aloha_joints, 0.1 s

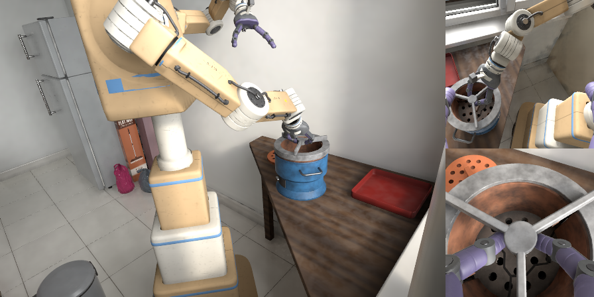R joints 43 2 -61 57 -34 -27 131, 476 48 208, 36 53 -77, 83 -55 0, 24, tips 0 -20 146, 0 21 146. L joints 74 54 -43 126 -71 22 -171, 337 131 568, 8 -77 -63, -96 -24 17, 126, tips 0 75 146, 0 -74 147. Torso joints 685. Base. Camera 151 -916 682, 3 90 -43, 99 -8 -11
[1.300, 0.943, -0.755, 2.205, -1.244, 0.380, -2.980, 1.00, 0.000, 0.075, 0.146, 0.000, -0.074, 0.147, 0.744, 0.041, -1.073, 1.003, -0.588, -0.476, 2.283, 0.19, 0.000, -0.020, 0.146, 0.000, 0.021, 0.146, 0.685, 0.000, 0.000, 0.000]

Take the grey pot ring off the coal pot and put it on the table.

[1.299, 0.943, -0.754, 2.206, -1.244, 0.380, -2.979, 1.00, 0.000, 0.075, 0.146, 0.000, -0.074, 0.147, 0.747, 0.054, -1.058, 1.050, -0.617, -0.504, 2.307, 0.08, 0.000, 0.010, 0.130, 0.000, -0.017, 0.127, 0.686, 0.000, 0.000, 0.000]
